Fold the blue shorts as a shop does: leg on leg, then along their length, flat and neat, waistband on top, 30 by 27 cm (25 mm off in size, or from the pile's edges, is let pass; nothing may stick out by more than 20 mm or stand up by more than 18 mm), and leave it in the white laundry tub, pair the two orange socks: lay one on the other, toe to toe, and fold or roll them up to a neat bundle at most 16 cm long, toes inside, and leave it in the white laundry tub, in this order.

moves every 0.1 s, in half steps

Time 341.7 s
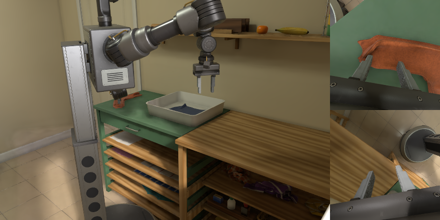C519 R543592568500600500401500488048e536504510 L407668778500600500494500600056e419626706

hold
hold
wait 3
L499504502
L497510501
L497514501
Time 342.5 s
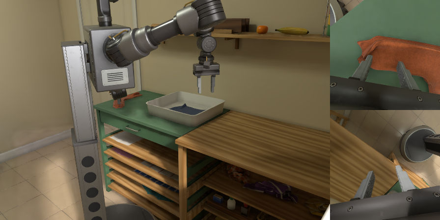C519 R543592568500600500401500488048e536504510 L407670778499600500494500600056e419626706

L498516499
L498516499
L498514499
L497508501
hold
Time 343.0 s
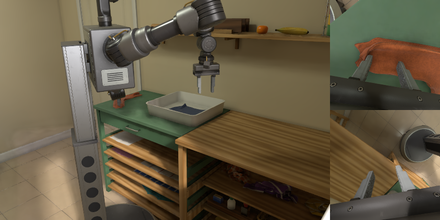C519 R543592568500600500401500488048e536504510 L406673778499600500494500600056e417626705

hold
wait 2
L500504500
L500506500
L500508500
L500508500
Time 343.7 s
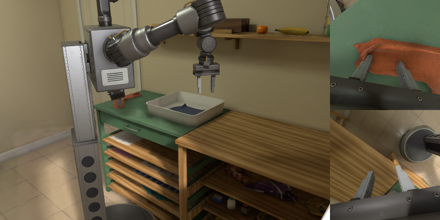C519 R543592568500600500401500488048e536504510 L406674778499600500494500600056e416626705

L500508500
hold
hold
L500508500500500500495
L501508503
L500508504498500499493
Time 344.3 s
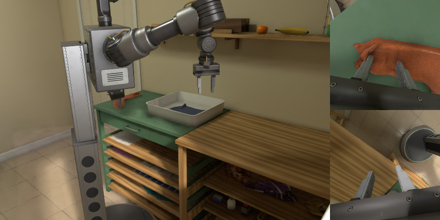C519 R543592568500600500401500488048e536504510 L406674778499600500494500600051e415626705

L499508506
L499508506500500500495
L499506506
L499506506500500500494
L500508507
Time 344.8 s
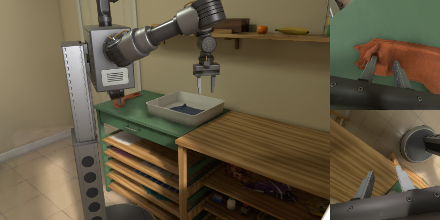C519 R543592568500600500401500488048e536504510 L406674779500600500494500600036e415626706

L499508506500500500495
L499508509
L499506506500500500495
L499506509
L499508506500500500494
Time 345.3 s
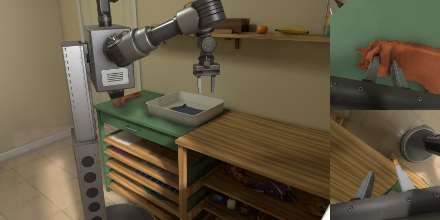C519 R543592568500600500401500488048e536504510 L406674780500600500494500600027e414625707

L497508508
L499508506500500500495
L499508509
L499506506500500500494
L499508509
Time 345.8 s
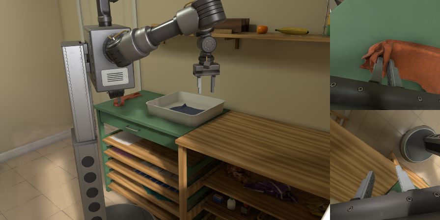C519 R543592568500600500401500488048e536504510 L406674782500600500493500600011e414625709

L499508506500502500497
L499508509
L499506506
L499506506500500500495
L499508506
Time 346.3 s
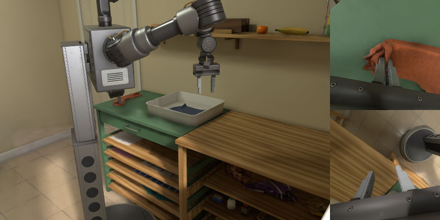C519 R543592568500600500401500488048e536504510 L406674783500600500494500600005e413624710

hold
L499508502
hold
hold
hold
L500496504
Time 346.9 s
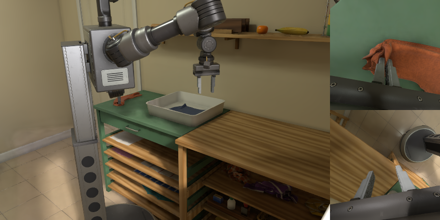C519 R543592568500600500401500488048e536504510 L406674783500600500494500600005e413624710

L500490504
L499486506
L499482506500502500500
L499476506
R499500497 L499474509503504499500
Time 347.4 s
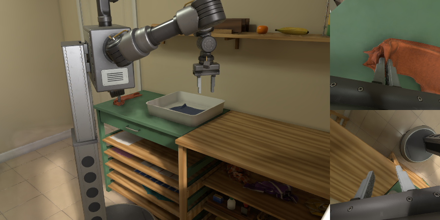C519 R543592568500600500401500488048e536504510 L406669785500600500495500600005e415623712

L500476512503506499500
L499476516502508501500
L499478521502508501500
L498478522504508500500
L501480522506510499500
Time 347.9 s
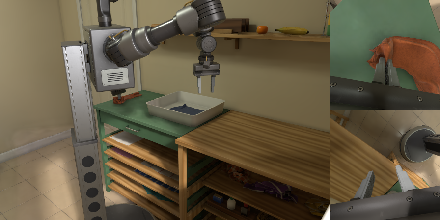C519 R542592568500600500401500488048e535504510 L406664789500600503501497600005e416621715

L500480523506512499500
L500482526503512499500
L501486529503512499500
L501488532503512499500
L501488532503512499500
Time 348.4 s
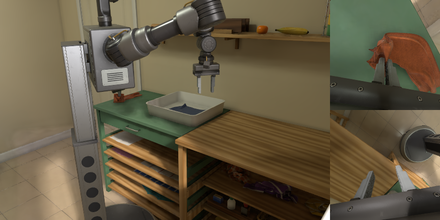C519 R542592568500600500401500488048e535504510 L406660796501600505511495599005e415618721

L503488533503514499500
L503492533504514500500
L504496531504514500500
L504500531503514499500
L504504531503514499500
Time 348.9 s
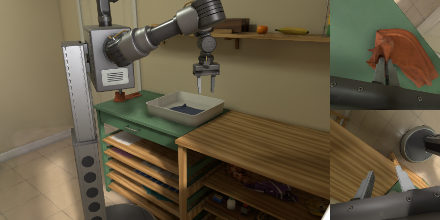C519 R542592568500600500401500488048e535504510 L407659804502600507523492597005e411614727

L506506532503514499500
L507508530504514498500
L508508529504514498500
L507510526503512499500
L507510526503510499500
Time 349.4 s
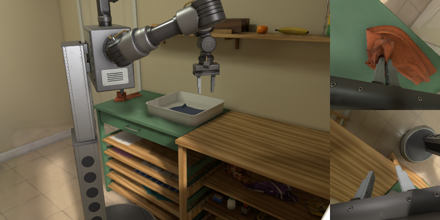C519 R542592568500600500401500488048e535504510 L409661811503600509533490594005e407609732

L508512524503508499500
L508512521503508499500
L509514520503508499500
L507514519503506499500
L508516517501506498500
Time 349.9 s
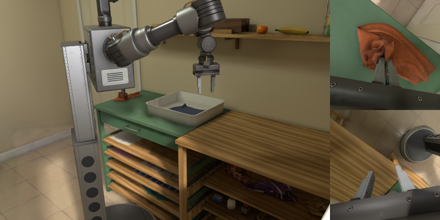C519 R542592568500600500401500488048e535504510 L411665816504599511539489591005e404605736

L507518516500506500500
L508516514500506500500
L505514510502504501500
L503508507503502499500
hold
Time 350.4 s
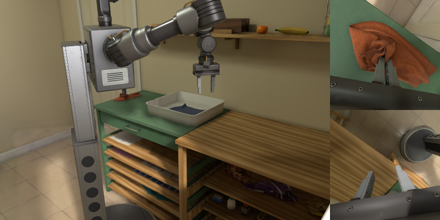C519 R542592568500600500401500488048e535504510 L412668819505599511542488590005e403601740

hold
L500500500
hold
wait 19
L500500500500502500510
L500500500500502500515
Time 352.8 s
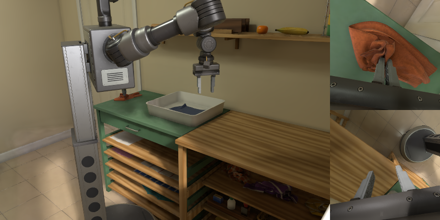C519 R542592568500600500401500488048e535504510 L412668819505599511542488590009e403601740

L501498503
L502498504500502500504
L505496508
L505496510504500498500
L506496513507498497500
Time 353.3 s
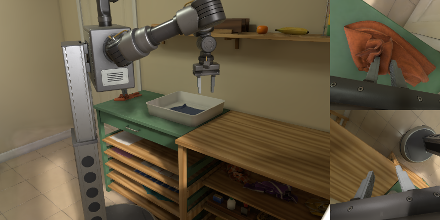C519 R542592568500600500401500488048e535504510 L413668821506599512543487589024e403599741

L506496513509500496500
L508492514509500496500
L506488513508500495503
L507480511508500495500
L507472511507500497504
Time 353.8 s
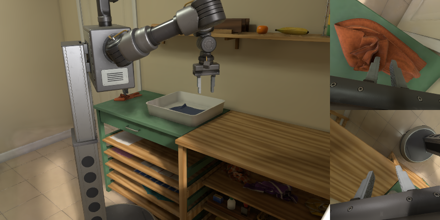C519 R542592568500600500401500488048e535504510 L415665824509598519542479588024e403600740

L506464509506500499500
L506458506504500498500
L505456503
L505454503
L502460504
